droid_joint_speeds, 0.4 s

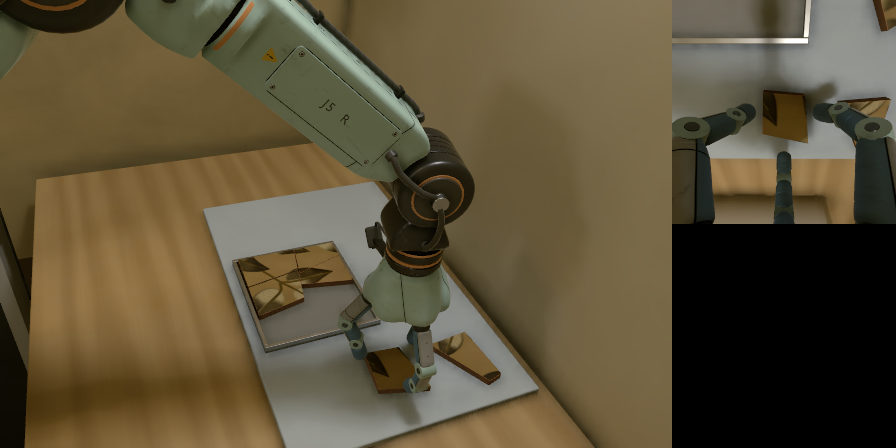R joints 18 38 83 4 50 16, 527 -175 46, 0 0 -100, 81 -59 0, 67, tips 0 -41 146, 36 21 146, -36 21 146. Torso joints 224. Base. Camera 218 -543 580, 40 70 -59, 88 -46 6

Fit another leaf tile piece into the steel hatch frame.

[0.00, 0.05, 0.00, 0.00, -0.05, 0.00, 0.53, 0.000, 0.000, 0.000, 0.000, 0.000, 0.000, 0.000, 0.000, 0.000, 0.000, 0.000, 0.000, 0.000]
